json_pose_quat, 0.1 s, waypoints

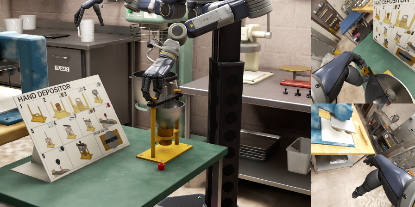R 483 -239 1197, 0 0 -100, 100 0 0, 96, tips 15 -12 123, 21 106 124, 4 106 125, -13 107 122, -28 104 102. L 363 496 1013, 0 1 -100, -82 -57 0, 25, tips 17 -26 124, 24 -66 125, 6 -67 125, -10 -42 57, -22 -41 52. Base. Camera 764 2041 1419, -25 -93 -26, -97 26 0
{"right": {"position": [0.483, -0.239, 1.197], "rotation": [0.001, 0.708, 0.706, 0.001], "gripper": 0.096, "thumb": [0.015, -0.012, 0.123], "index": [0.021, 0.106, 0.124], "middle": [0.004, 0.106, 0.125], "ring": [-0.013, 0.107, 0.122], "little": [-0.028, 0.104, 0.102]}, "left": {"position": [0.363, 0.496, 1.013], "rotation": [0.003, -0.886, 0.465, 0.000], "gripper": 0.025, "thumb": [0.017, -0.026, 0.124], "index": [0.024, -0.066, 0.125], "middle": [0.006, -0.067, 0.125], "ring": [-0.010, -0.042, 0.057], "little": [-0.022, -0.041, 0.052]}, "base": [0.000, 0.000, 0.000]}

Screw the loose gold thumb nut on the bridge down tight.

{"right": {"rotation": [0.003, 0.707, 0.707, 0.001]}, "left": {"position": [0.364, 0.496, 1.012], "rotation": [0.003, -0.932, 0.361, 0.001], "gripper": 0.031, "thumb": [0.017, -0.023, 0.124], "index": [0.024, -0.070, 0.125], "middle": [0.006, -0.071, 0.125], "ring": [-0.009, -0.041, 0.057], "little": [-0.021, -0.041, 0.051]}}
